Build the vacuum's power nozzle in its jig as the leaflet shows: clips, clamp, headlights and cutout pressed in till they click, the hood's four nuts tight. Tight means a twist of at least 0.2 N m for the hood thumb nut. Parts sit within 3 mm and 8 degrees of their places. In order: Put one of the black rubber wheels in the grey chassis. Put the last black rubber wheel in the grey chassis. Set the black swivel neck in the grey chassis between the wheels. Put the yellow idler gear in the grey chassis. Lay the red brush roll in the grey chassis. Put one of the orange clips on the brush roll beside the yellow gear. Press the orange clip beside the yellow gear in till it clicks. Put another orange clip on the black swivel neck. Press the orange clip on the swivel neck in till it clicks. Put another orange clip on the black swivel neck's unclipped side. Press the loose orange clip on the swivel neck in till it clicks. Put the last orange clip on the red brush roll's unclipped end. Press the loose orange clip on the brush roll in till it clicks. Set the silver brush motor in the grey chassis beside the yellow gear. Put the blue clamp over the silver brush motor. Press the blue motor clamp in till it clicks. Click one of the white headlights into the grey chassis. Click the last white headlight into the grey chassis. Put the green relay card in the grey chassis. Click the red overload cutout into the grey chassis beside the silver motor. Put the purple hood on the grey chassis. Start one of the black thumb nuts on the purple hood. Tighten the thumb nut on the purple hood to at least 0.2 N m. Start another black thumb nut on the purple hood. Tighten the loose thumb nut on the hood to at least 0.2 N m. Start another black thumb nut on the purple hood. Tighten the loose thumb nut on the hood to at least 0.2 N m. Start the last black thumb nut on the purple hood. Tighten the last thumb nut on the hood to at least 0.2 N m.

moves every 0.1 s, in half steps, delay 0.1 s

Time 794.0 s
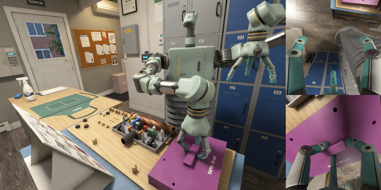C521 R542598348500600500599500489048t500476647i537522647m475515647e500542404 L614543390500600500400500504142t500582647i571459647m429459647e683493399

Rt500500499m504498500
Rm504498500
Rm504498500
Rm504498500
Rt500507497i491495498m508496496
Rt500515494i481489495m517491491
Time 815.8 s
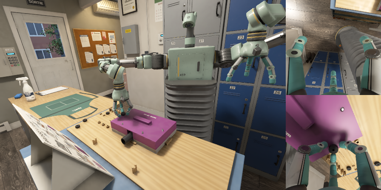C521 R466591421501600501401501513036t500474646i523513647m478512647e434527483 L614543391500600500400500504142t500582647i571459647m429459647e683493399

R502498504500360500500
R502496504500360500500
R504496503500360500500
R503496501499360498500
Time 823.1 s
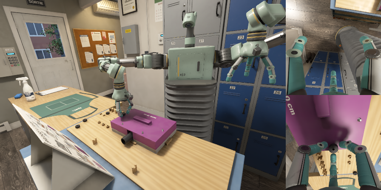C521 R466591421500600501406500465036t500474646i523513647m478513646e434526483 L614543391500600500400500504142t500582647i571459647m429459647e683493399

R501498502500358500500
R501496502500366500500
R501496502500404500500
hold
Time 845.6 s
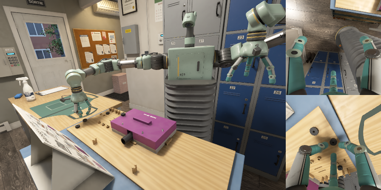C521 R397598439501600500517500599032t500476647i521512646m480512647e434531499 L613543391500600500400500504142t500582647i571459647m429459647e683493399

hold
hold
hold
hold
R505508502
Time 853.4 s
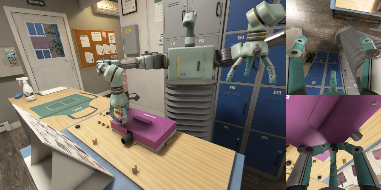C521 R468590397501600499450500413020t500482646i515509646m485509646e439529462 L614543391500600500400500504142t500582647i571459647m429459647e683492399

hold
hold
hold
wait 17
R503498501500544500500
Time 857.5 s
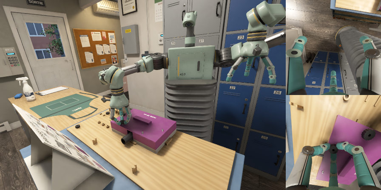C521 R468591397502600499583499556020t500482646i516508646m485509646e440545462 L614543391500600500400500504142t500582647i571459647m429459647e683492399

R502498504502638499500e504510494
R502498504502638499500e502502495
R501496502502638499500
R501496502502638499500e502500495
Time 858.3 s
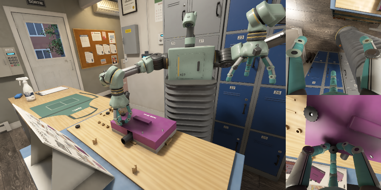C521 R468591397501600499553499415020t500482646i516509646m485509646e441548461 L614543391500600500400500504142t500582647i571459647m429459647e683492399

Rt500499500i501500500m499500500
R502496504500498500500t500498500i502501500m498501500
R504494503498456501500t500497500i502502500m497501500
R504494503498414501500t500496500i503502500m496502500
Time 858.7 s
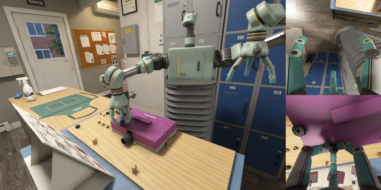C521 R468591397501600500515500401023t500480646i518509646m483510647e441550461 L614543391500600500400500504142t500582647i571459647m429459647e683492399

R501496502498386501500t500495500i504503500m495503500
R501496502498368501500
R501496502498362501500i503502500
R501496502498360501500
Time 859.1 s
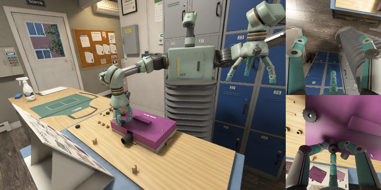C521 R468591397501600500566499425033t500475646i521512646m479512647e440546462 L614543391500600500400500504142t500582647i571459647m429459647e683492399

R501498502498360501500
R501498502498360501500
R501498502498360501500
R501496502498360501500
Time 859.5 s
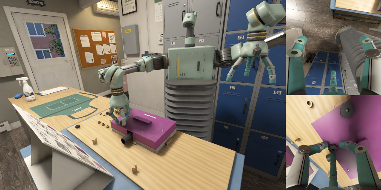C521 R468591397501600500600499497036t500475646i523513646m477513647e439541462 L614543391500600500400500504142t500582647i571459647m429459647e683492399

R501496502498360501500
R502496504498360501500
R503498501497360499500
R501498502497360499500
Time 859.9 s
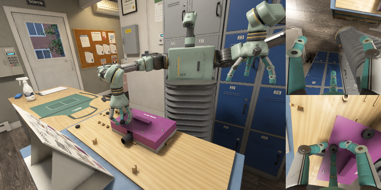C521 R468591397501600500571499571036t500475646i523513646m477513647e439537462 L614543391500600500400500504142t500582647i571459647m429459647e683492399

R501498502498360501500
R502496504498360501500
R501496502498360501500
R501496502498360501500
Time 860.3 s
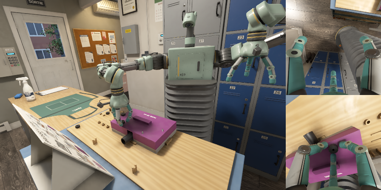C521 R468591397501600500497500600036t500475646i523513646m477513647e439533462 L614543391500600500400500504142t500582647i571459647m429459647e683492399

R501498502498360501500
R502498504498360501500
R501496502497360499500
R501496502497360499500
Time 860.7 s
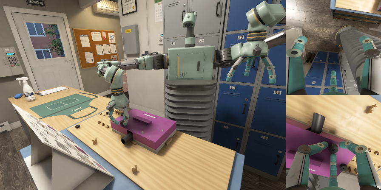C521 R468591397501600500425501566036t500475646i523513646m477513647e439530462 L614543391500600500400500504142t500582647i571459647m429459647e683492399

R501496502497360499500
R501498502498360501500
R503498501498360501500
R503498501498360501500
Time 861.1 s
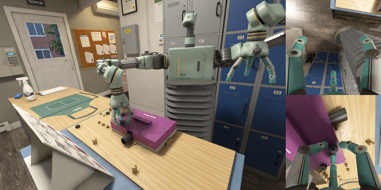C521 R468591398502600500400502491036t500475646i523513646m477513647e439527462 L614543391500600500400500504142t500582647i571459647m429459647e683492399

R503496501498360501500
R501496502498360501500
R501496502498368501500
R502498504497406499500
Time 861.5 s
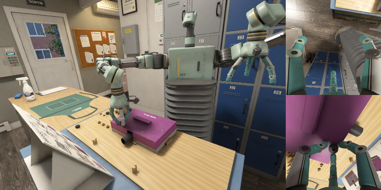C521 R468591397501600500438501421036t500475646i523513646m477513647e439524462 L614543391500600500400500504142t500582647i571459647m429459647e683492399

R501498502497450499500
R501498502500484500500
hold
hold
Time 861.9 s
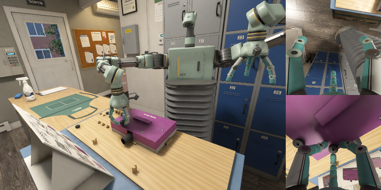C521 R468591397502600499475500403036t500475646i523513646m477513647e439523462 L614543391500600500400500504142t500582647i571459647m429459647e683492399

R501498502501500502500t500503500i497498500m504498500
R501498502502504504500t500504500i496498500
R501498502502522504500t500504500m504498500
R501498502499550503500t500504500i496498500m505497500
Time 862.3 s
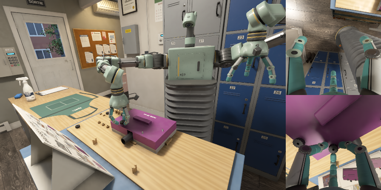C521 R468591397501600500475500403031t500477646i521512646m480512647e439523461 L614543391500600500400500504142t500582647i571459647m429459647e683492399

R501498502498586501500t500504500i496498500
R501498502498612501500t500504500i496498500m504497500
R501496502500630500500t500499500i496498500m505497500
R501498502500636500500t500502499i497498498m504498498
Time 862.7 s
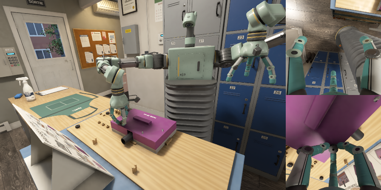C521 R468591397500600500439500421023t500480647i517510647m484510647e439524461 L614543391500600500400500504142t500582647i571459647m429459647e683492399

R503498501500638500500t500508497i491495495m509494495
R503498501500638500500t500513494i485493491m515491490
R503498501498638501500t500513494i484492492m516490491
R501496502498638501500m515490491
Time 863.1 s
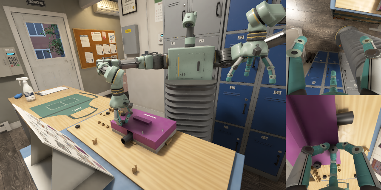C521 R468591397500600501401500488020t500481646i516509646m485509647e439527461 L614543391500600500400500504142t500582647i571459647m429459647e683492399

R501496502498638501500
R501496502500638500500
R501496502500640500500
R501496502500640500500
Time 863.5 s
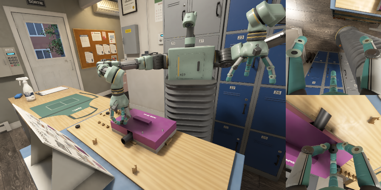C521 R468591398500600500422500563020t500482646i515509646m485509646e439531462 L614543391500600500400500504142t500582647i571459647m429459647e683492399

R501496502500638500500
R500496500500638500500
R500496500501638502500
R500496500501638502500
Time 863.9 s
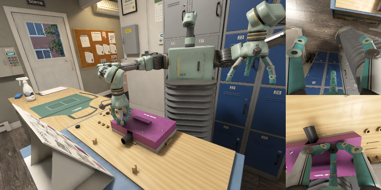C521 R468591398501600500491500600020t500482646i515509646m485509646e439534462 L614543391500600500400500504142t500582647i571459647m429459647e683492399

R501496502499638503500
R501498502498638501500
R501498502498638501500e503514496
R501496502500638500500
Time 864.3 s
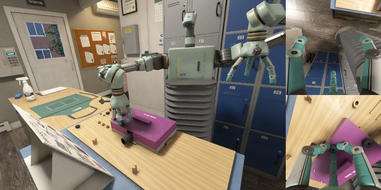C521 R468592397500600500566500575020t500482646i515509646m485509646e439538462 L614543390500600500400500504142t500582647i571459647m429459647e683492399

R501496502500638500500
R501498502500640500500
R501498502500640500500
R501496502500638500500
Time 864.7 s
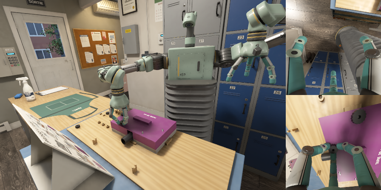C521 R468592397500600500600500505020t500482646i515509646m485509646e440540462 L614543390500600500400500504142t500582647i571459647m429459647e683492399

R501496502500638500500
R501498502500638500500
R501498502500638500500
R501498502500632500500t500509496i489494494m512492493
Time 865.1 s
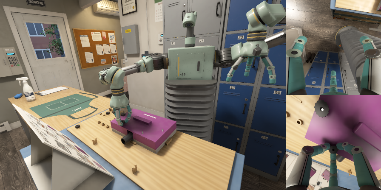C521 R468592397500600500573500431020t500482646i515509646m485509646e440545461 L614543390500600500400500504142t500582647i571459647m429459647e683492399

R501496502500596500500t500503499i496498498m504497498
Rt500499500i501500500m499500500
R501496502500498500500t500498500i502501500m498501500
R501494502500456500500t500497500i502502500m497501500
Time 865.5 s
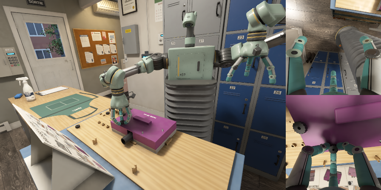C521 R468592397500600500520500402022t500481646i517509646m484509647e441549461 L614543391500600500400500504142t500582647i571459647m429459647e683492399

R501494502500416500500t500496500i503502500m496502500
R501496502500386500500t500495500i504503500m495503500
R501498502500368500500i504502500
R502498504500362500500
